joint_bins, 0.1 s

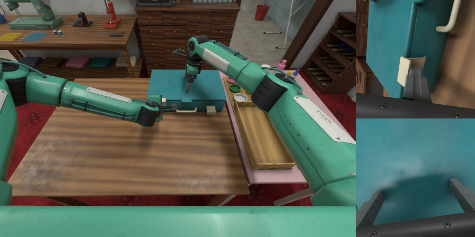R joints 78 7 -76 43 82 -83 -57, 778 -44 114, 0 21 -98, 100 1 0, 109. L joints 89 29 -121 110 14 -63 23, 647 85 91, 81 -13 -58, -58 0 -81, 0. Torso joints 630. Base. Head 0 52. Camera 128 1 635, 62 0 -79, 0 -100 0

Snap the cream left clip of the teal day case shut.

128 128 128 128 128 128 128 255 128 128 128 128 128 128 128 1 128 128 128 128 128 128
